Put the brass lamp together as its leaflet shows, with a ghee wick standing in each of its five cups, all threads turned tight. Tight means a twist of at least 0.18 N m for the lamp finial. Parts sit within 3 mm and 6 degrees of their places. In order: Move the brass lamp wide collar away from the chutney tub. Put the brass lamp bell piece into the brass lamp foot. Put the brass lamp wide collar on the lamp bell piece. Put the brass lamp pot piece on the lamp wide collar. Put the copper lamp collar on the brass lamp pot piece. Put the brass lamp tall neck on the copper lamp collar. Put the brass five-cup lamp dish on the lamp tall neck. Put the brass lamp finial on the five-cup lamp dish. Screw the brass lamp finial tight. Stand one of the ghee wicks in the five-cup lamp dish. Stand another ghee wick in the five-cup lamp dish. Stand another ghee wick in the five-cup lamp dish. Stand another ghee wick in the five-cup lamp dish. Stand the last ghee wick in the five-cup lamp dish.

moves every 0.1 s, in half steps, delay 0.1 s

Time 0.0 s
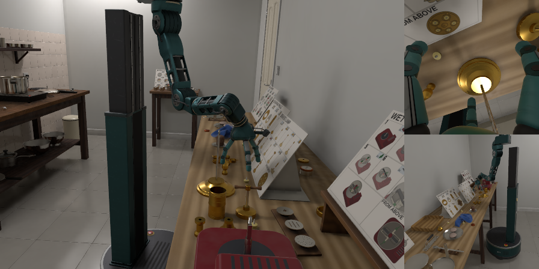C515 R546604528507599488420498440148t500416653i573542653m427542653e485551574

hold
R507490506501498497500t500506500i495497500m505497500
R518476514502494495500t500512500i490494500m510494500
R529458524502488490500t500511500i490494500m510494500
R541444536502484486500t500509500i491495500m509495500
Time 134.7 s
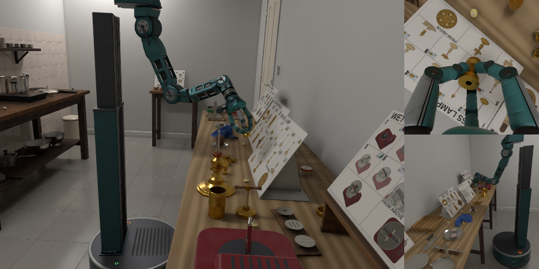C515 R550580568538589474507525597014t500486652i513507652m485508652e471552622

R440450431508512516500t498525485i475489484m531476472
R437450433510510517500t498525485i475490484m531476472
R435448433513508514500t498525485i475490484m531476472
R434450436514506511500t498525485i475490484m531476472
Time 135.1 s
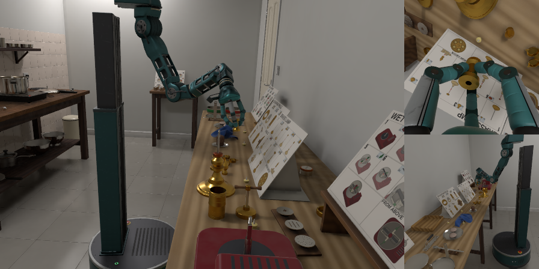C515 R536569553524594478513520597014t500486652i513507652m485508652e474548612

R438456439511502510500t498525485i475490484m531476472
R446464442509500509500t498525485i475490484m531476472
R458474454505502506500t498525485i475490484m531476472
R472484469t498525485i475490484m531476472
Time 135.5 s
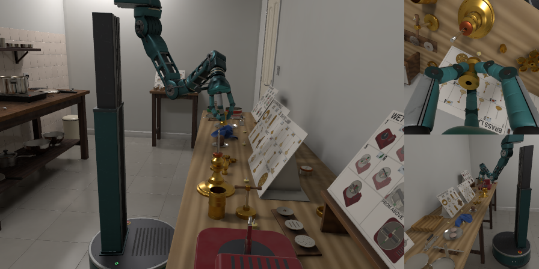C515 R523561540517597485514512598014t500486652i513507652m485508652e474543602

R485492487t498525485i476490484m531476472
R496496497500500500500t498525485i476490484m531476472
Rt498525485i476490484m531476472
Rt498525485i476490485m531476473
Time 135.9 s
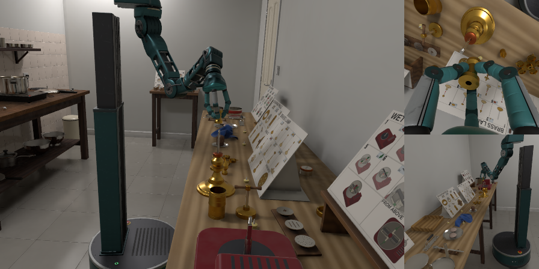C515 R520559537517598486514512598014t500486652i513507652m485508652e474543600

R500500496t498525485i476490485m531476472
R500502478501500502500t498525485i476490485m531476472
R502506462t498525485i476490485m531476472
R504512463501500502500t498525485i476490485m531476472
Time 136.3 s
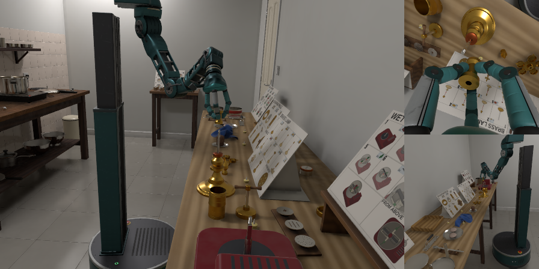C515 R520560534516598487514511598014t500486652i513507652m485508652e474541598

R502516472t498525485i476490485m531476472
R500516487498500501500t498525485i476490485m531476472
R501514497t498525485i476490485m531476472
R501514502t498525485i476490485m531476472
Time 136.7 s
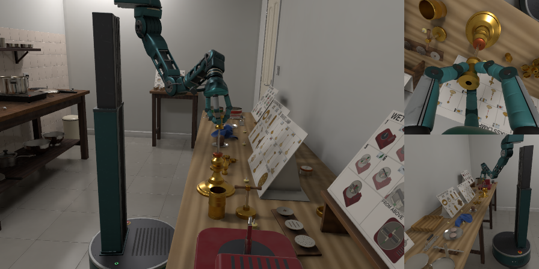C515 R521564529515598487514511598014t500486652i513507652m485508652e474540597

R500512500t498525485i476490485m531476472
Rt498525485i476491485m531476472
R498502501t498525485i476491485m531476472
Rt498525485i476491485m531476472
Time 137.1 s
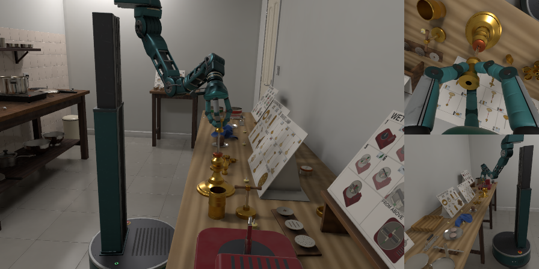C515 R521566529515598486514512598014t500486652i513507652m485508652e474541597

Rt498525485i476491485m531476472
R501502502t498525485i476491485m531476472
R501518502t498525485i476491485m531476472
R500536500t498525485i476491485m531476472
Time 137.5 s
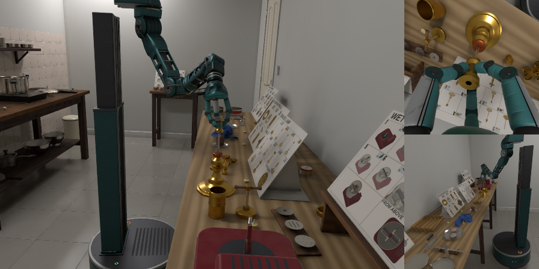C515 R521567529515598486514512598014t500486652i513507652m485508652e473541598

R500548500t498525485i476491485m531476472
R500552500t497525485i476491486m531475472
R498552501t497525485i476491486m530475472
R499548503t497525485i477491486m530475472
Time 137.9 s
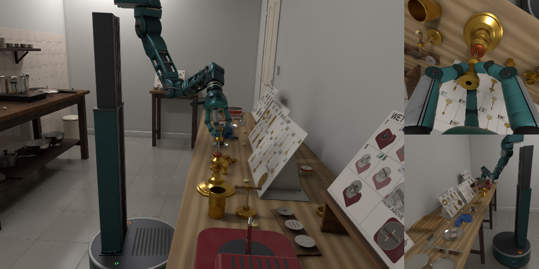C515 R521578529515598487514511598014t500486652i513507652m485508652e471544600

R501536502t497525485i476491485m530475472
R501528502t497525485i476491485m530475472
R498522501t497525485i476491485m530475472
R498518501t497525485i476491485m530475472
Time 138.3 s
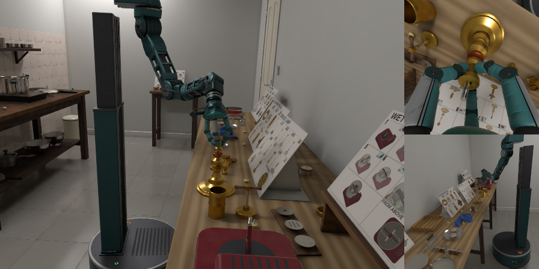C515 R521586529515598486514511598014t500486652i513507652m485508652e470545601

Rt497525485i477491485m530475472
R501500502t497525485i477491485m530475472
Rt497525485i477491486m530475472
Rt497525485i477491486m530475472
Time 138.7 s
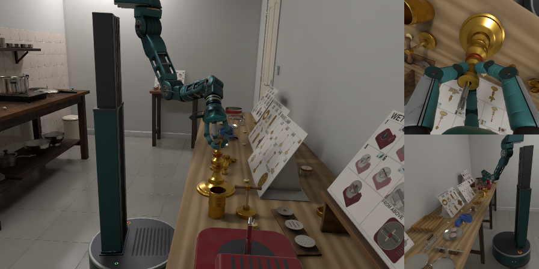C515 R521588529515598486514512598014t500486652i513507652m485508652e470545601

R500502500t498518490i483494491m524483483
Rt499505498i495498498m507494496
Rt500499500i501500500m499500500
Rt500499500
Rt500498500i501501500m499501500
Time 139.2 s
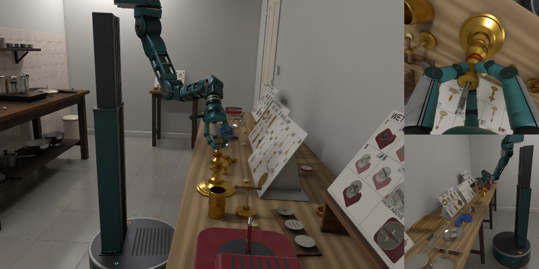C515 R521588529515598486514512598018t500484653i514508652m483510653e470545601

Rt500498500i502501500m499501500
Rt500493500i506503500m495503500
Rt500488500i512507500m490506500
Ri510506500m492505500
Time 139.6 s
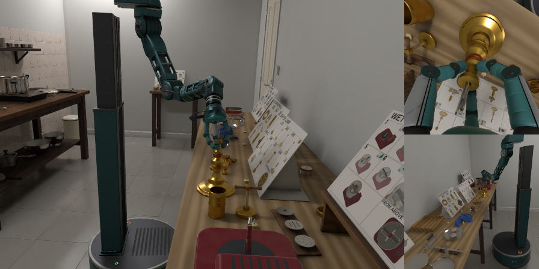C515 R521588529515598486514512598030t500477653i519511652m479512653e470545601

Rm495503500
hold
hold
R500494500
R501476502
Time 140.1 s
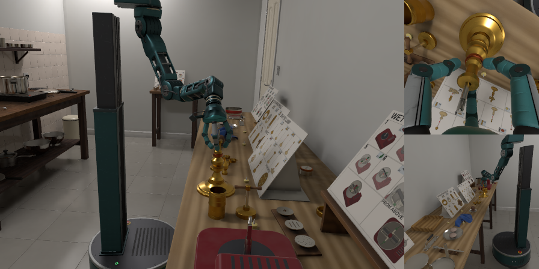C515 R521588529515598486514512598043t500471653i526515652m474515653e470545601

R501456502
R500440500
R501432502500498500500
R501422511498496501500
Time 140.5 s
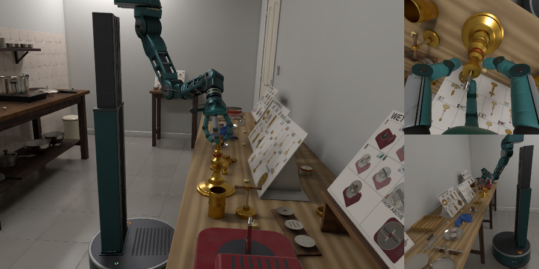C515 R521577529515598486514512598043t500471653i526515652m474515653e471543600

R501418526496492502500
R505434557493486503500
R511458583489482505500
R514490600489482505500
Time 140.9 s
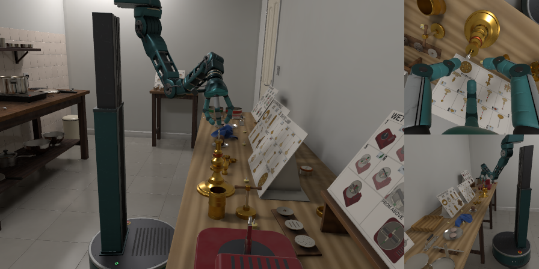C515 R522562538515597483506517598043t500471653i526515652m474515653e473545604

R516518603493482503500
R517538601496482502500
R516548594499484503500
R515556588502484504500
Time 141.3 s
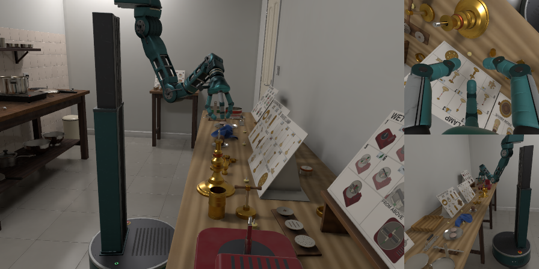C515 R525566560515597479492522597043t500471653i526515652m474515653e468553619

R516562585506482504500
R519566582507480506500
R519570577506480508500
R518572575508478512500
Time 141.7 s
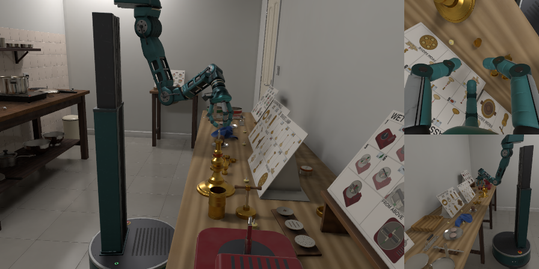C515 R529580578514598484478519596043t500471653i526515652m474515653e462556627

R518572575510478513500
R517572578510478513500
R516568579510480511500
R510558577511484510500
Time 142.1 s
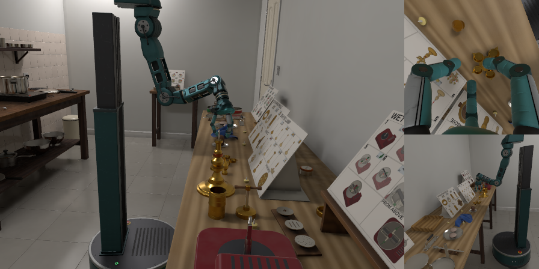C515 R533596595506600492461509592043t500471653i526515652m474515653e460557632

R506548573511486508500
R505536557507490506500
R501524539506494504500
R501510520
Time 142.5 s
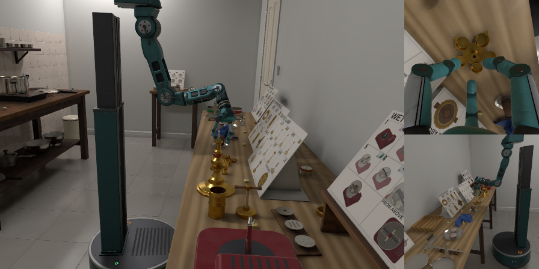C515 R534606610501600499453501588043t500471653i526515652m474515653e460557634

hold
hold
hold
hold
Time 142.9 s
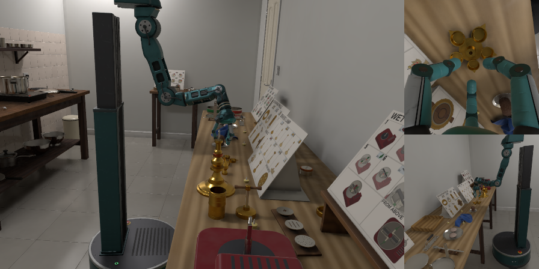C515 R534606611500600500452500588043t500471653i526515652m474515653e460557634

R500522500t500504500i498499500m503498500
R502546499t500505500i496498500m505497500
R501564497
R501570497500500500500i496498501
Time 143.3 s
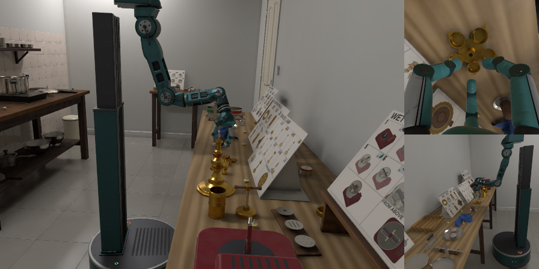C515 R534613611500600500452500588036t500474653i524514652m477513653e460557634

R500560500t500503499i497498499m504498499
R500542500t500501500i498499500m501500500
R500532500
R500526500
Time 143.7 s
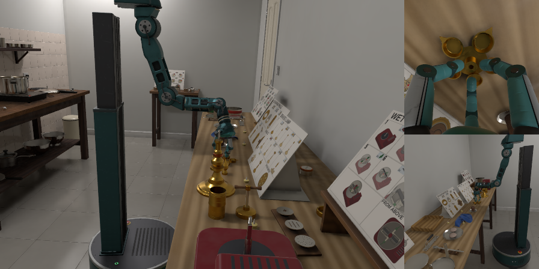C515 R534625611500600500452500588030t500477652i521512652m480511652e461557634

R500514500
hold
hold
Rt500503500i498499500m502499500
Rt500509500i493496500m507496500
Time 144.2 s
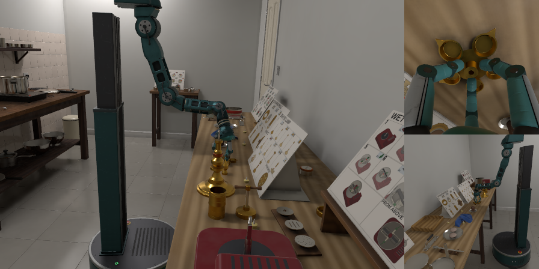C515 R534628611500600500452500588031t500476653i521512652m480512653e462557634

Rt500503499i497498499m503498499
Rt500510495i487492493m513492493
Rt500518490i478487486m523487485
Rt500525486i472484480m530483478
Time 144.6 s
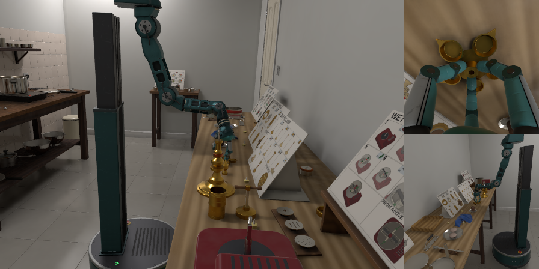C515 R534628611500600500452500588019t500481652i515509651m484509651e462557634

R501494502t500518490i480488487m523487485
R501478502t500516492i483490490m520488488
R500456500
R499442498
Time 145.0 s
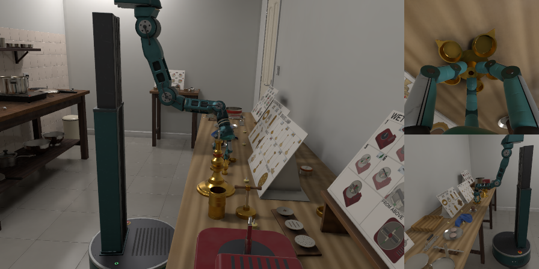C515 R534625611500600500452500588018t500482651i514508650m485509651e461557634

R498434496t500518490i480488487m523486484
R494432483497502504500t500521488i477487484m526484481
R485432465495504509500t500523486i474485481m528483478
R476432445493506512500m528483479
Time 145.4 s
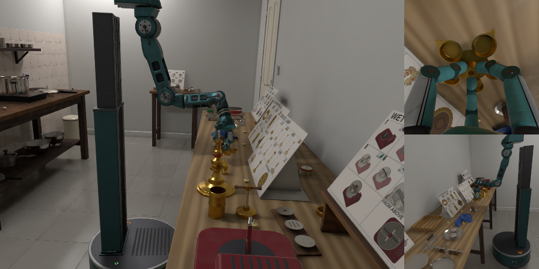C515 R533611608498600499453501588017t500482651i514508650m485509651e461557633

R468432433490508516500t500523487m528483479
R464432429491510518500i475485482m528483479
R460432430493510517500
R460430435494510516500
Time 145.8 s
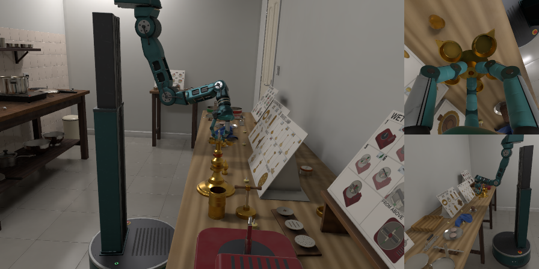C515 R526596594487599493459501591017t500483651i514508650m485509651e464556629

R460430435493512514500
R464428433495514509500
R468430429499518503500m528482479
R476436421500522496500m528482479
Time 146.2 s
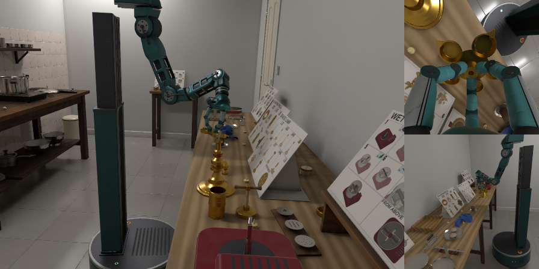C515 R517581579479597492468501595017t500483651i514508650m485509651e469553622

R480444412502524490500m528482479
R485450408504526485500m528482479
R485452408502528481500m528482479
R486454414502526481500m528482479
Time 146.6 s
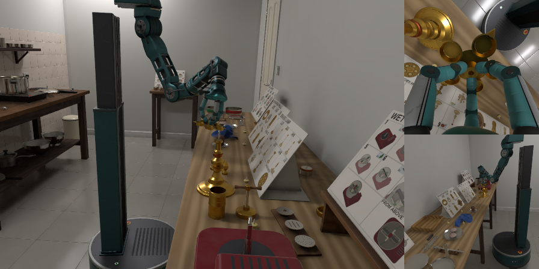C515 R513570560486599498486500599017t500483651i514508650m485509651e473547609

R488456424502524481500m528482479
R495464443499518485500m528482479
R498472463500512491500m528482479
R500484482500506496500m528482479
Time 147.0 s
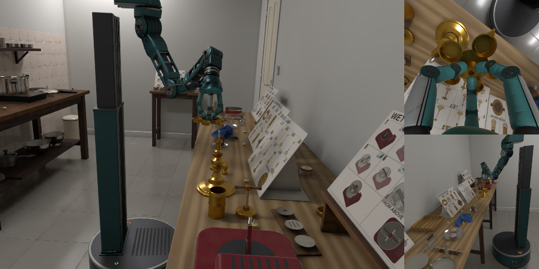C515 R511562545499600501502500600017t500483651i514508650m485509651e474542599

Ri475485482m528482479
Ri475485482m528482479
Ri475485482m528481479
R502496499i475485482m527481479
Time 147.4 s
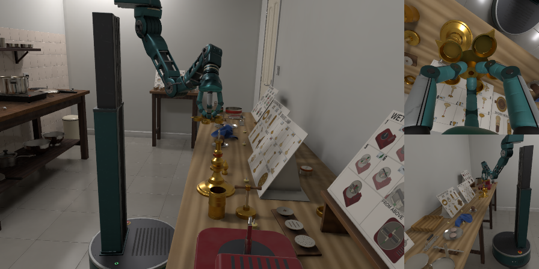C515 R511561544500600501504499600017t500483651i514508650m485509651e474541599

R512498483499500498500i475485482m527481479
R525500464i475485482m527481479
R533502449497500499500i475485482m527481479
R537504443i475485482m527481479
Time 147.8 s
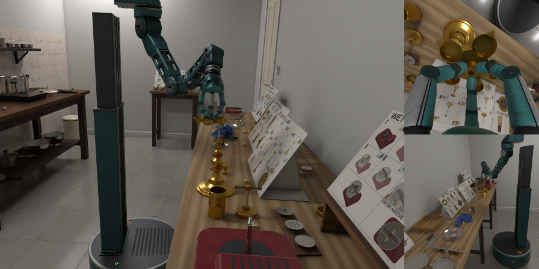C515 R515561538500600500504500600017t500483651i514508650m485509651e477537595

R529508455i475485482m527481479
R519512471i475485482m527481479
R508512485i475485482m527481479
R501512497i475485482m527481479
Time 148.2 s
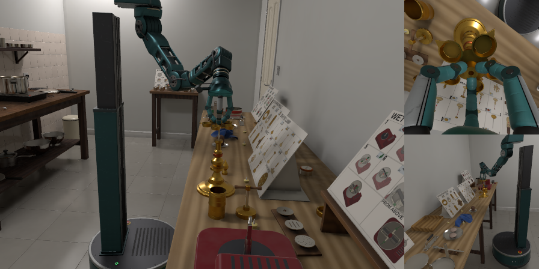C515 R521564529500600500504500600017t500483651i514508650m485509651e480532591

R500512500i475485482m527481479
R500512500i475485482m527481479
R498506501i475485482m527481479
Ri475485482m527480478
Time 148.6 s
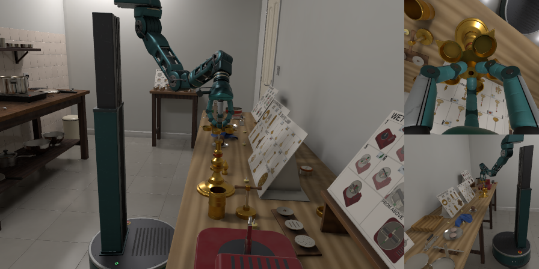C515 R521567529500600499504501600017t500483651i514508650m485509651e479533592

Ri475485482m527480478
Ri475485482m527480478
Ri475485482m527480478
R501498502i475485482m527480478
R501506502i475485482m527480478
R500520500i476485482m527480478
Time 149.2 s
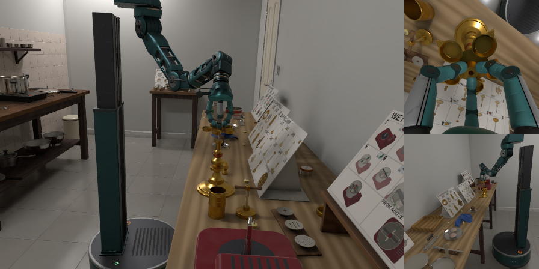C515 R521567529501600499504501600017t500483651i514508650m485509651e479534592

R498528501i476485482m527480478
R498526501t499522487i476485482m527480478
R500522500t499523487i476485483m527480479
R501518502t499523487i476485483m527480479
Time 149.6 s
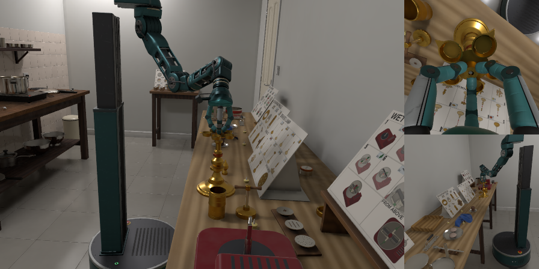C515 R521573529500600499504501600017t500483651i514508650m485509651e478535593

R499512503t499523487i476485483m527480478
Rt499523487i476485483m527480478
Rt499523487i476485483m527480478
Rt499523487i476485483m527480478
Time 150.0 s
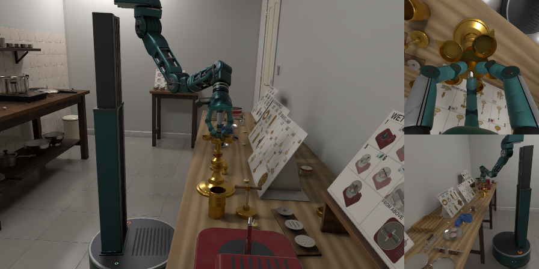C515 R521576529501600499504501600019t500481652i514508651m484509651e477536593

Rt499523487i476485483m527480478
Rt499523487i476485483m527479478
Rt499523487i476485483m527479478
Rt499523486i476485483m527479478
Rt499523486i476485483m527479478
Rt499523486i476485483m527479478
Rt499523486i477485483m527479478
Rt499523487i477485484m527479478
R499498503t499518491i482489489m522484485
Rt500506497i493496497m508494496
Rt500499500i501500500m499500500
Rt500499500
Rt500499500i501501500m499501500
Rt500499499i501501499m499501499
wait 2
R500498500i501500500
R500480500
R501460502
